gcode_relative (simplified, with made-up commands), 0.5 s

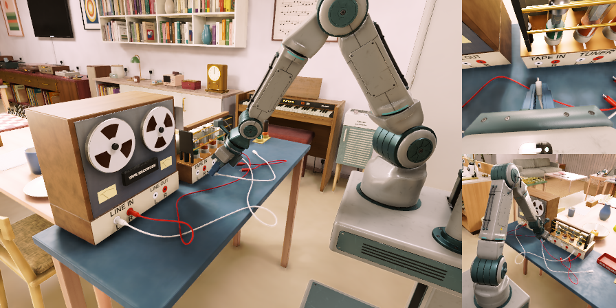R 577 124 866, 56 1 -83, 1 -100 0, 11. Base. Camera 138 806 1264, 45 -81 -38, -87 -49 3

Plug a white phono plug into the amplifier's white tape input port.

G91 G1 X21.9 Y-0.3 Z-13.5 A0.0 B0.0 C0.0 S0.0
